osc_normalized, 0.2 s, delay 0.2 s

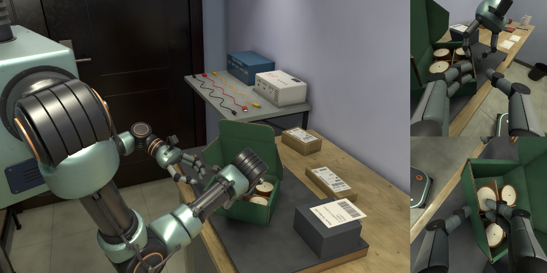R 520 -100 136, 26 52 -81, 86 26 44, 24, tips 0 -21 145, 12 20 147, -12 20 146. L 473 5 174, 28 -89 -37, -96 -30 0, 24, tips 0 21 146, 12 -20 147, -12 -20 146. Base. Camera -39 -684 772, 55 69 -47, 77 -64 -3

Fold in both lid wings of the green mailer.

[0.001, 0.001, -0.007, 0.000, 0.000, 0.000, 0.62, 0.000, 0.000, 0.000, 0.000, 0.000, 0.000, 0.000, 0.000, 0.000, 0.000, -0.009, -0.007, 0.000, 0.000, 0.000, 0.63, 0.000, 0.000, 0.000, 0.000, 0.000, 0.000, 0.000, 0.000, 0.000, 0.000, 0.000, 0.000]
